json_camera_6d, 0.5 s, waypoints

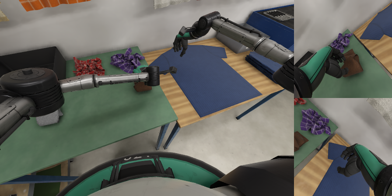R 181 -260 663, 0 56 83, -42 -75 51, 34, tips 15 22 124, 21 72 125, 4 71 125, -12 72 121, -27 74 109. L -15 -100 649, -8 39 92, 34 88 -35, 28, tips 15 -25 124, 21 -68 125, 4 -68 126, -12 -69 121, -28 -71 109. Base. Head -9 54. Camera 1424, 0 -56 -83
{"right": {"position": [0.181, -0.260, 0.663], "rotation": [-0.905, 0.350, -0.241, -0.425, -0.749, 0.509], "gripper": 0.034, "thumb": [0.015, 0.022, 0.124], "index": [0.021, 0.072, 0.125], "middle": [0.004, 0.071, 0.125], "ring": [-0.012, 0.072, 0.121], "little": [-0.027, 0.074, 0.109]}, "left": {"position": [-0.015, -0.100, 0.649], "rotation": [0.939, -0.281, 0.201, 0.336, 0.876, -0.345], "gripper": 0.028, "thumb": [0.015, -0.025, 0.124], "index": [0.021, -0.068, 0.125], "middle": [0.004, -0.068, 0.126], "ring": [-0.012, -0.069, 0.121], "little": [-0.028, -0.071, 0.109]}, "base": [0.000, 0.000, 0.000], "head": [-0.150, 0.950]}

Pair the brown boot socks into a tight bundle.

{"right": {"position": [0.181, -0.260, 0.663], "rotation": [-0.905, 0.350, -0.241, -0.425, -0.749, 0.509], "gripper": 0.034, "thumb": [0.015, 0.022, 0.124], "index": [0.021, 0.072, 0.125], "middle": [0.004, 0.071, 0.125], "ring": [-0.012, 0.072, 0.121], "little": [-0.027, 0.073, 0.109]}, "left": {"position": [-0.014, -0.092, 0.653], "rotation": [0.954, -0.246, 0.171, 0.288, 0.908, -0.303], "gripper": 0.042, "thumb": [0.015, -0.018, 0.124], "index": [0.021, -0.075, 0.125], "middle": [0.004, -0.076, 0.125], "ring": [-0.012, -0.076, 0.121], "little": [-0.028, -0.078, 0.109]}, "base": [0.000, 0.000, 0.000], "head": [-0.150, 0.950]}
